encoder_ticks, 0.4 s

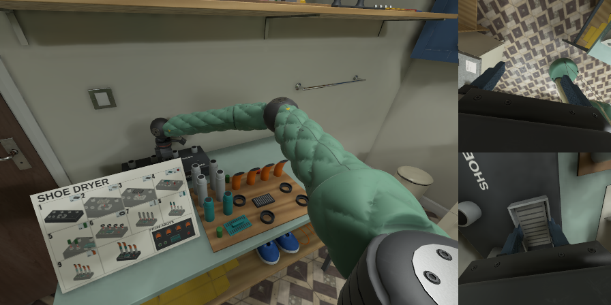R joints 89 38 -103 78 -88 76 -40, 922 -257 84, 0 0 -100, -99 16 0, 49. L joints 20 117 -7 103 118 -97 8, 528 693 541, 0 0 -100, 0 -100 0, 110. Torso joints 683. Base. Head -35 33. Camera 134 -48 663, 68 -49 -54, -58 -81 1
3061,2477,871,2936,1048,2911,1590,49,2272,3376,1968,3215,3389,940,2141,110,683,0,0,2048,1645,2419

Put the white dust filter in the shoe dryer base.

3061,2477,871,2939,1047,2911,1592,62,2272,3376,1968,3215,3389,940,2141,110,683,0,0,2048,1645,2419
